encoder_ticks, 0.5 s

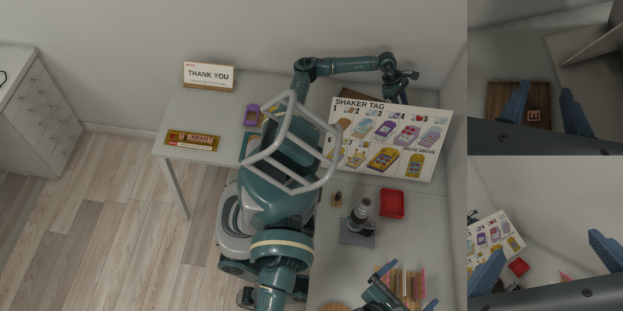R joints -47 75 89 128 -53 52 -14, 363 -294 419, 71 68 -20, 69 -72 0, 110. L joints 36 79 -27 84 -80 71 -38, 497 491 136, 46 -32 -83, -57 -82 0, 41. Torso joints 297. Base. Camera 19 -589 1434, -11 52 -85, 99 11 -6
1515,2901,3060,3504,1443,2635,1886,110,2461,2948,1735,3002,1143,2850,1621,41,297,0,0,2048

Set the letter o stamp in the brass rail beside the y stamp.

1515,2900,3060,3504,1443,2635,1886,110,2491,2914,1665,3074,850,2856,2175,38,297,0,0,2048
